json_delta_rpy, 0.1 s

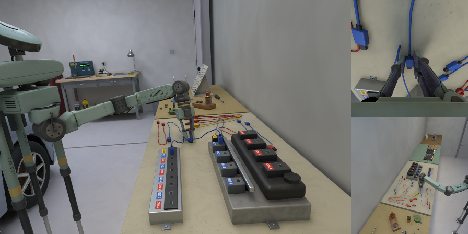R 798 266 24, 16 -22 -96, 82 57 0, 18. Base. Camera 1067 -760 447, -29 91 -29, 96 28 -8

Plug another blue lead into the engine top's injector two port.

{"arm": {"position": {"x": 0.0, "y": 0.0, "z": 2.4}, "grip": 0.00}}
